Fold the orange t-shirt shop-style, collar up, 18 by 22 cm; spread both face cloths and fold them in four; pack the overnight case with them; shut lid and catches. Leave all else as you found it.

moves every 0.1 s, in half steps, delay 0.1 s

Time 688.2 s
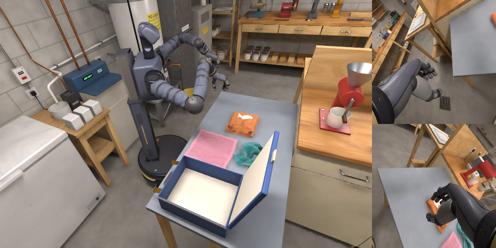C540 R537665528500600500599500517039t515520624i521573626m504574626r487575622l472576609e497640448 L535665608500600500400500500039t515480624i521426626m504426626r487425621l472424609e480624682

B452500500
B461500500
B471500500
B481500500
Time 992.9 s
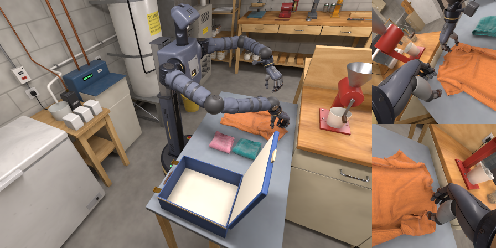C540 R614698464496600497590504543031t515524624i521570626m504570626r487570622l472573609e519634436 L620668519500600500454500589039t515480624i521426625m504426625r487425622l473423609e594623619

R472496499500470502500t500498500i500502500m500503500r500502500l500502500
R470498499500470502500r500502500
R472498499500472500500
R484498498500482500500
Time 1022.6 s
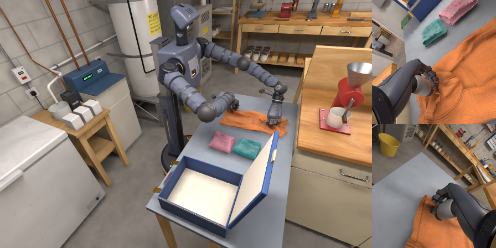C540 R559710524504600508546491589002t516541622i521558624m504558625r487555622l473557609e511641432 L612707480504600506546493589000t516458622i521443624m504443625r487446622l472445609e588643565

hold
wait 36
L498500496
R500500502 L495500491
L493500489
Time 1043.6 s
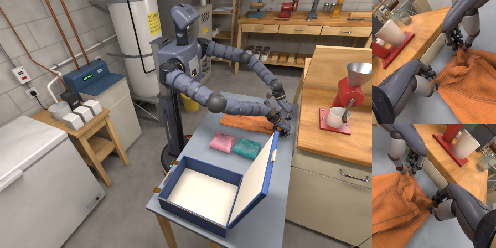C540 R621709460501600509600500494003t516540622i521557624m504559624r487555621l473557610e522634440 L636709490494600495438500578004t516460622i521442624m504441625r487444622l473442609e594639583

R491478505 L491478505500500498500
R490478503498500498500 L493478505i500501500
R490478503 L491478507500500498500l500501500
R487478506500500498500 L487476508t500498500i500501500
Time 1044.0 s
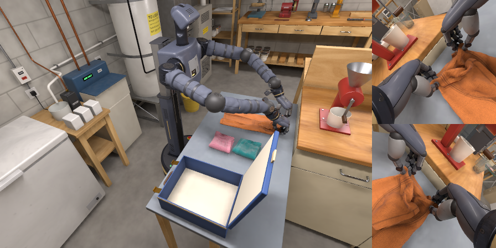C540 R619704461502600507600498494003t516540622i521557624m504559624r487555621l473557610e520631437 L634704491495600494438502578003t516460622i521443624m504442625r487445622l473442609e595636586

R485476508500500498500 L485476508500500498500
R479472510e486476483 L481474510r500501500
R473472513498500500500e486472483 L473472513i500502500m500501500
R469470514 L470470518l500501500
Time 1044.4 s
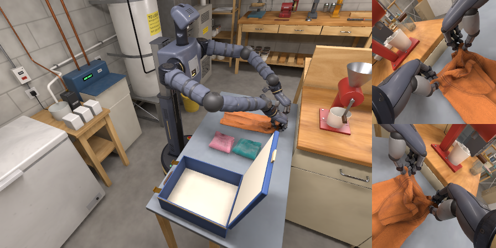C540 R615698462503600506600497494003t516540622i521557624m504559624r487555621l473557610e517626433 L630698493497600494437503578002t516459622i521442624m504442625r487445622l473443609e596633592

R468468518 L466468518502500500500t500498500
R466466518 L468468518i500503499m500502499r500501500e503478526
R466470516498500502500 L466468516t500497499l500501500e503476524
R466470516 L466470516502500500500r500502500
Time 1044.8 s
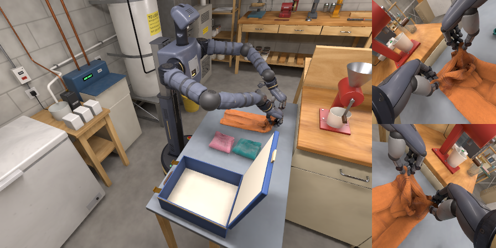C540 R608692466503600505600497494003t516540622i521557624m504559624r487555621l473557610e513622429 L624692496497600495437502578002t516459623i521443625m504442625r487446622l473444609e597630596

R464472518 L464474518t500497499
R462476520 L464476518m500501500
R462482518 L462482520
R460486521 L458486521
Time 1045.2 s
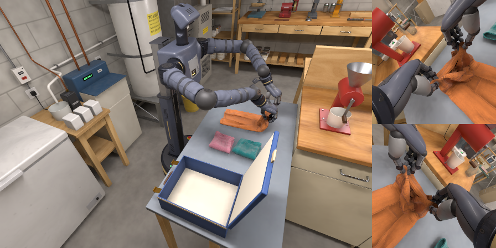C540 R601686469503600505600497494003t516540622i521557624m504559624r487555621l473557610e509619426 L617687500498600495437502578001t516459623i521443625m504443624r487447622l473445609e597626602

R458488521 L458486521
R458488521e481486490 L458486521
R458488521 L460488521
R458490521 L458492521
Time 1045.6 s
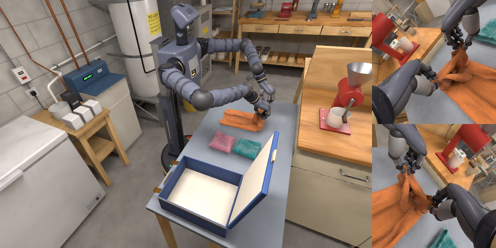C540 R592684474503600505600497494003t516540622i521557624m504559624r487555621l473557610e504617424 L608683505498600495437502578001t516459623i521443625m504443625r487447622l473445609e597626607

R458496521 L458496521e498496518
R458502521 L458502521e498498516
R458506521 L460506521e497500512
R458512521 L458512521
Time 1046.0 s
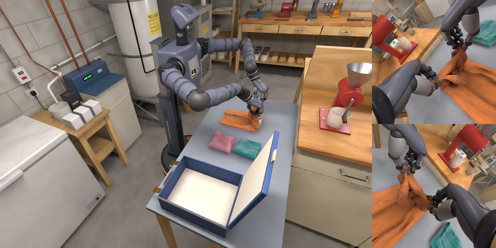C540 R582683479503600505600497494003t516540622i521557624m504559624r487555621l473557610e500617421 L598683510497600495437502578001t516459623i521443625m504443625r487447622l473445609e596625611

R458516521 L458516521
R458518521 L458518521
R460518521 L458518521
R460518521e494512499 L460518521
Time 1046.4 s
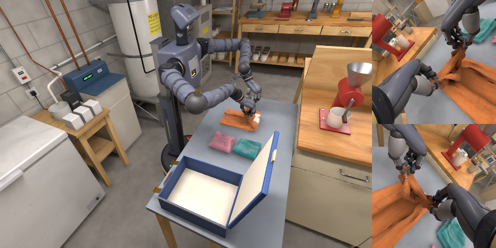C540 R574686482503600505600498494003t516540622i521557624m504559624r487555621l473557610e498620420 L590686514497600495437502578001t516459623i521443625m504443625r487447622l473445609e595627613

R462518520e494510497 L462518520
R464520518e496514500 L464520518500500498500
R466522518498500498500 L466524518
R470524516 L470524516498500496500
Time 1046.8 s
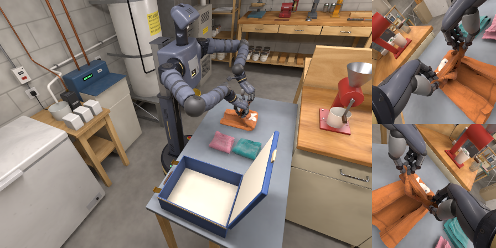C540 R566690487503600505600498494003t516540622i521557624m504559624r487555621l473557610e496623420 L582690518498600495437502578001t516459623i521443625m504443625r487447622l473445609e594631615

R472526515500498496500 L472524515
R472524515 L472524515498500498500
R472524515498500496500 L471524513500500496500
R472524515 L471524513500500496500e498516498
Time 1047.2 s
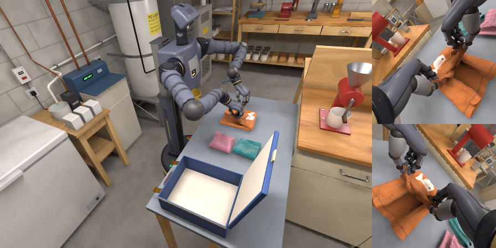C540 R559695490505600504600495495003t516540622i521557624m504559624r487555621l473557610e495628420 L575695521500600494437505578001t516459623i521443625m504443625r487447622l473445609e593636617

R475524513498500498500 L475524513
R481522510498500496500 L481522510498500498500
R485520508e500516504 L485520508498500496500
R487518508500500498500e502510504 L487518508
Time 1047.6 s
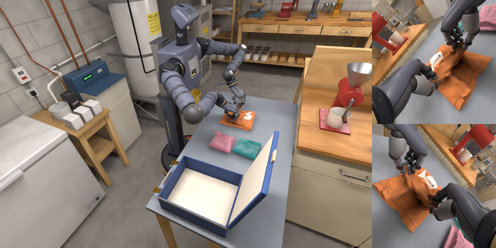C540 R554700493508600502600493495003t516540622i521557624m504559624r487555621l473557610e494634421 L570700523502600493438507578001t516459623i521443625m504443625r487447622l473445609e592640617

R489516505500500496500 L489516505498500496500
R491518505498500496500 L491518505
R491518505 L491518505500500496500
R491516505498500496500 L491518505500500496500
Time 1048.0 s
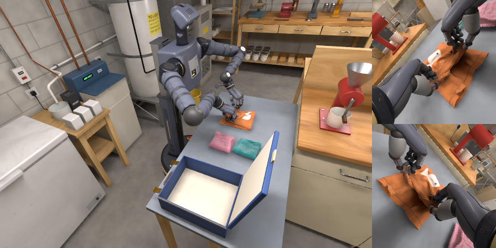C540 R552704494510600501599490495003t516540622i521557624m504559624r487555621l473557610e494637421 L568704525505599491438510578001t516459623i521443625m504443625r487447622l473445609e591644618

R490516503 L491516505
R494510503 L494510503498500498500
hold
hold
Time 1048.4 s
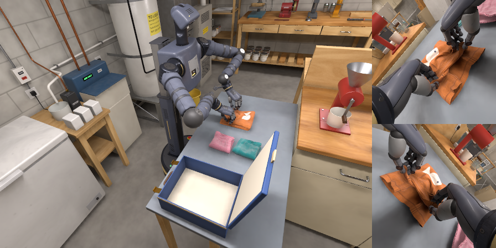C540 R550707495512599500599488495003t516540622i521557624m504559624r487555621l473557610e494640422 L566707526507599490438512578001t516459623i521443625m504443625r487447622l473445609e589647618

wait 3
R500500500 L502500500
R504500498 L504500498 B498500500
R507500495 L508500497 B496500500
R511500493 L511500495 B494500500
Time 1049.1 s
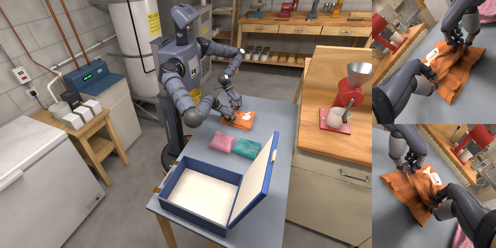C540 R551707495511599500599489495003t516540622i521557624m504559624r487555621l473557610e494640422 L567707525507599490438512577001t516459623i521443625m504443625r487447622l473445609e589647618

R513500492 L515500492 B492500500
R517500490 L517500490 B490500500
R521500490 L519498490 B488500500
R523500487 L523498489 B486500500
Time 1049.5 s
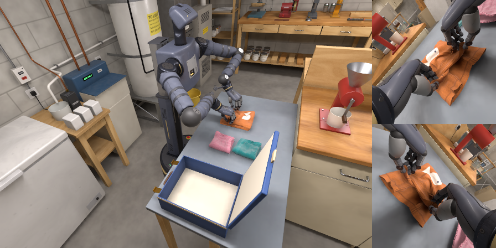C540 R551707494511599500599489495003t516540622i521557624m504559624r487555621l473557610e491639423 L567707525507599490438512577001t516459623i521443625m504443625r487447622l473445609e587646619

R525500487e508488499 L525500487e507486493 B485500500
R527498487e508486499 L527500487 B485500500
R529500487e508490501 L528500485 B485500500
R528500485e506492501 L528500485 B484500500
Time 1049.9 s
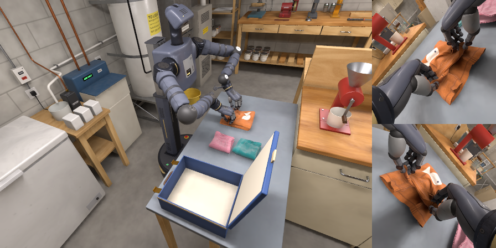C540 R550707495511599500599489495003t516540622i521557624m504559624r487555621l473557610e487637426 L566707526507599490438512578001t516459623i521443625m504443625r487447622l473445609e582643621

R526500485e506492501 L526500485 B484500500
R526498485e506492501 L527500487 B484500500
R527500487e506494501 L525500487 B485500500
R525500487e506496503 L527500487 B486500500
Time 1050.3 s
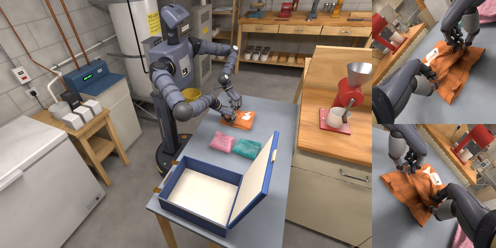C540 R550707495511599500599489495003t516540622i521557624m504559624r487555621l473557610e482635429 L566707525507599490438512578001t516459623i521443625m504443625r487447622l473445609e577642623

R523500487e506492501 L525500487 B487500500
R519500490 L521500490 B489500499
R515500490 L515500492 B490500499
R513500492 L513500492 B492500500
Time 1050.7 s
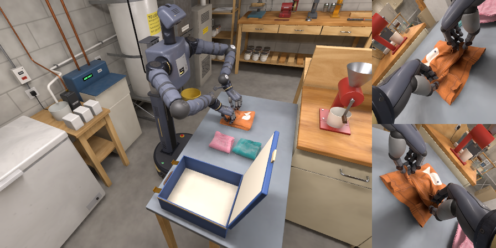C540 R550707495511599500599489495003t516540622i521557624m504559624r487555621l473557610e477633433 L566707525507599490438512578001t516459623i521443625m504443625r487447622l473445609e572640624

R511500495 L511500495 B494500500
R508500497 B496500500
L502500498
hold
